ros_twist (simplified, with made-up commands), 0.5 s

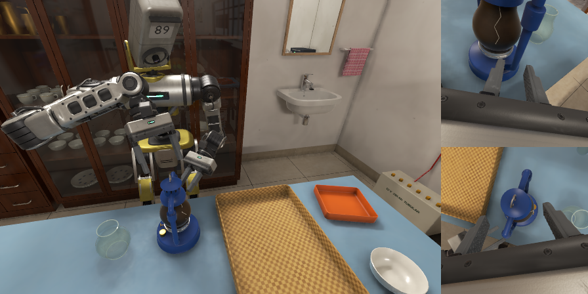R 434 39 272, 44 24 -86, 48 -88 0, 85. L 360 89 114, 65 -61 -45, -68 -73 0, 31. Base. Camera 889 99 581, -84 18 -51, 20 98 1

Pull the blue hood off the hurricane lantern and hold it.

right_twist: {linear: {x: 0.003, y: 0.002, z: -0.006}, angular: {x: -0.01, y: 0.00, z: -0.01}}
right_gripper: {position: 0.085}
left_twist: {linear: {x: -0.002, y: -0.007, z: -0.002}, angular: {x: 0.01, y: 0.00, z: 0.00}}
left_gripper: {position: 0.028}
cmd_vel: {linear: {x: 0.000, y: 0.000}, angular: {z: 0.000}}
